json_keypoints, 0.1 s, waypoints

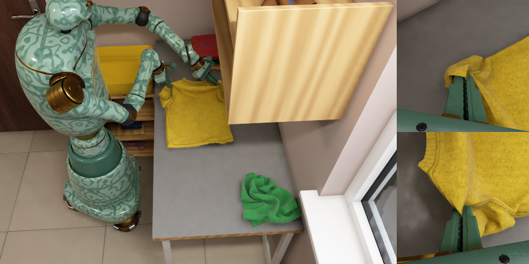R 426 130 890, 38 8 -92, -2 -100 -9, 3. L 659 126 889, 65 -26 -71, -62 -72 -30, 2. Base. Camera 430 -1213 2193, 6 62 -78, 99 -10 0
{"right": {"points": [381.1, 121.0, 1000.8, 426.7, 141.4, 891.0, 426.2, 118.8, 889.0]}, "left": {"points": [580.5, 157.7, 974.8, 651.8, 118.3, 885.9, 665.6, 134.5, 892.6]}, "base": [0.0, 0.0, 0.000]}

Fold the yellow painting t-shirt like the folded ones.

{"right": {"points": [377.6, 131.5, 963.5, 422.4, 151.0, 853.4, 422.2, 131.0, 851.6]}, "left": {"points": [578.7, 165.8, 939.9, 648.9, 129.4, 849.2, 660.9, 144.4, 854.6]}}
